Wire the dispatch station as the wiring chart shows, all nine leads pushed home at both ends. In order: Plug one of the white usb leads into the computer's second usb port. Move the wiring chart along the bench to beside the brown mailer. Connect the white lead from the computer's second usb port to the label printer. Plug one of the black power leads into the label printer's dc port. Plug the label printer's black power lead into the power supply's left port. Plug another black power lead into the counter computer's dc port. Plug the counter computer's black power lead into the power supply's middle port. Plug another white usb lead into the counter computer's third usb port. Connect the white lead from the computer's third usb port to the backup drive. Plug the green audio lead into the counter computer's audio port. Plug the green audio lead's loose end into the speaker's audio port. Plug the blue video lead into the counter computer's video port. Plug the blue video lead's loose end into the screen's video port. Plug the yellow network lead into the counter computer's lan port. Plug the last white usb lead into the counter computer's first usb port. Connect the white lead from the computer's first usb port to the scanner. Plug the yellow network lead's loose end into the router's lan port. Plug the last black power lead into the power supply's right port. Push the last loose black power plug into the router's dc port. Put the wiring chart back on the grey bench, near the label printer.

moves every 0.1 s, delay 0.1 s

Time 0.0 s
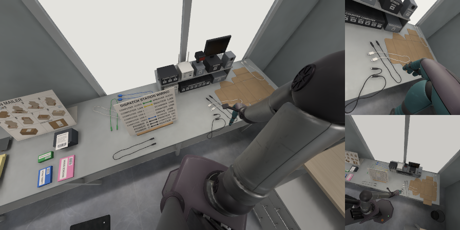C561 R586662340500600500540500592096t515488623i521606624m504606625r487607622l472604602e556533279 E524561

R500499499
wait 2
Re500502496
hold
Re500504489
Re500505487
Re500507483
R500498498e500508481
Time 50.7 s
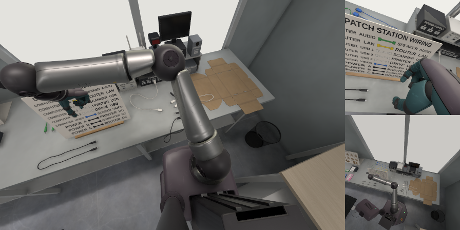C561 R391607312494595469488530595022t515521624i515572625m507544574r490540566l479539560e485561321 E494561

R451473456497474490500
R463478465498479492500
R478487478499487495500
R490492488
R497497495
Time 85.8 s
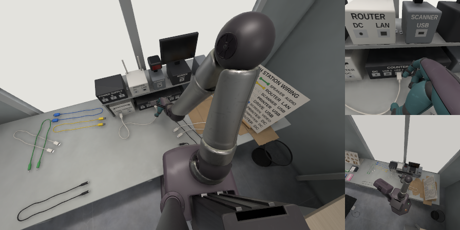C561 R476658349447585500500500600034t516513613i515581614m507543574r490540566l478539560e538534306 E494561

R540495507501476496500t501510496i501490496
R533496507501481497500t501511499i501490499
R523497505501488498500t500504500i500498499
Rt500505498i501494497m500500498r500500498l501500498
Rt501503500i501495500m500500501r499500500l501500500
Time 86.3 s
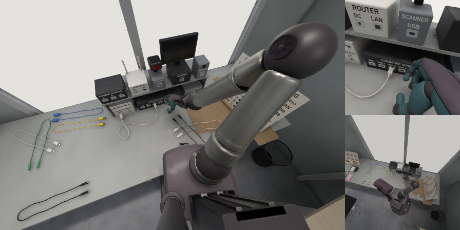C561 R489657351453587487474501597016t516526607i517570607m507543574r490540566l478539560e560538304 E494561

Rt501500500i501496501r500500501
Rt501501501i500498502r500500501l500500501
Ri500499500
R500499499t500507497i501492496m500500498r500500498l500500499
Rt500502499i500497499m500500499r500500499l500500499 B497501500
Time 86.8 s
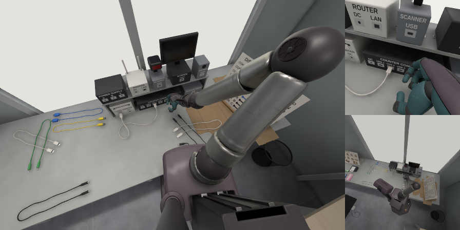C561 R490657351453587486473500596008t518530606i518563607m507543574r490540566l479539559e561538304 E494561

Rt500500501i500501501m499500500r500500501l501500500 B489504500
Rt500498502r500500501l500500501 B477509500
Rm500500501 B464514499
B454519499
B446522499
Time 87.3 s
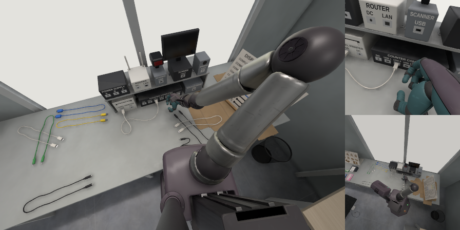C561 R489657350453587486473500596008t518530607i518563608m506543574r490540566l478539560e561538306 E494561

B440524499
B437524498
B438524498
B441524498
B446522499
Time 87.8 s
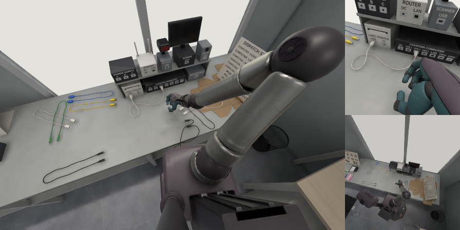C561 R489657351453587486473500596008t518530607i518563608m506543574r490540566l478539560e561538304 E494561

B454518499
B465514499
B476509499
B488505500
hold
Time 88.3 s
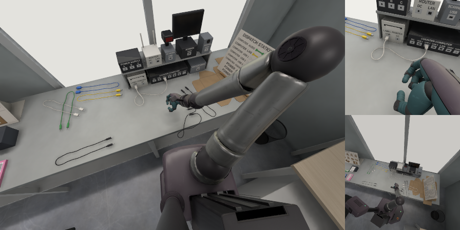C561 R490656351453587487473500596008t518530607i518563608m506543574r490540566l478539560e561538304 E494561

hold
hold
hold
hold
R512502503
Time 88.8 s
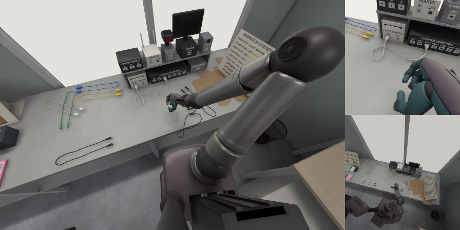C561 R490657351453587486473500596008t518530607i518563608m506543574r490540566l478539560e561538304 E494561

R526504508
R543508515
R556510520500499500500
R564512523
R569512526
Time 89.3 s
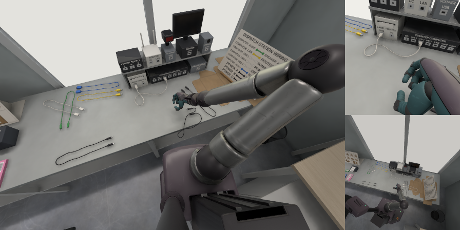C561 R504660356453587485472501596008t518530607i518563608m506543574r490540566l478539560e584551300 E494561

R572512527
R570515527
R563524523501500500500
R551533518
R534539511
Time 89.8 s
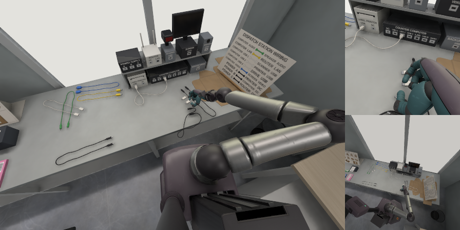C561 R529667366453587486472500596008t518530607i518564608m506543574r490540566l478539560e613587285 E494561

R517538504e509536500
R506528500
hold
R500507499
hold
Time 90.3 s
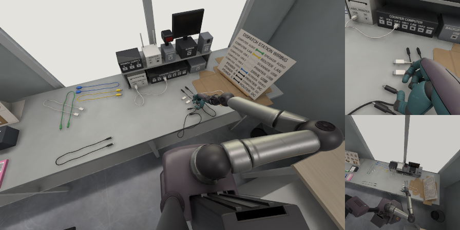C561 R533677367453587486472500596008t518530607i518564608m506543574r490540566l478539560e615596284 E494561

hold
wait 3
R499499500
R498499500
hold
hold
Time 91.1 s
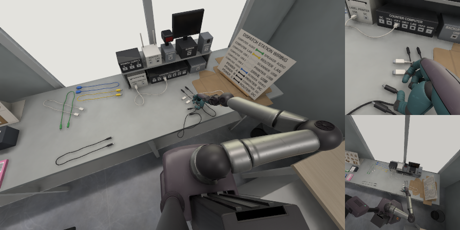C561 R533678368453587486472500596008t518530607i518564608m506543574r490540566l478539560e615596285 E494561

hold
R497509499500503500500
R495518498501506500500
R493526498501507500500
R493528498501506500500
